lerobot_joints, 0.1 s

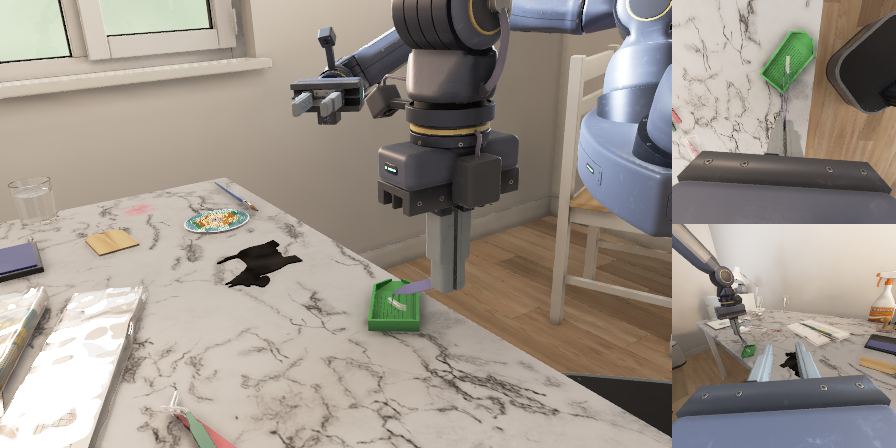R joints 16 79 45 69 33 46 62, 579 128 164, 0 100 -5, 100 0 0, 32. L joints 7 29 -43 103 8 41 82, 357 479 74, 0 0 -100, -75 -66 0, 2. Torso joints 462. Camera 329 942 300, 25 -90 -35, -97 -24 -6
{"right_j1.pos": 15.9, "right_j2.pos": 79.3, "right_j3.pos": 45.5, "right_j4.pos": 69.5, "right_j5.pos": 32.7, "right_j6.pos": 45.6, "right_j7.pos": 61.6, "right_grip.pos": 29, "left_j1.pos": 7.4, "left_j2.pos": 28.8, "left_j3.pos": -43.0, "left_j4.pos": 103.0, "left_j5.pos": 7.7, "left_j6.pos": 40.5, "left_j7.pos": 82.3, "left_grip.pos": 2, "t1.pos": 462.3}

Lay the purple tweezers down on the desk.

{"right_j1.pos": 15.9, "right_j2.pos": 79.3, "right_j3.pos": 45.5, "right_j4.pos": 69.5, "right_j5.pos": 32.7, "right_j6.pos": 45.6, "right_j7.pos": 61.5, "right_grip.pos": 29, "left_j1.pos": 6.6, "left_j2.pos": 28.0, "left_j3.pos": -43.5, "left_j4.pos": 102.8, "left_j5.pos": 7.2, "left_j6.pos": 41.6, "left_j7.pos": 82.7, "left_grip.pos": 5, "t1.pos": 462.3}
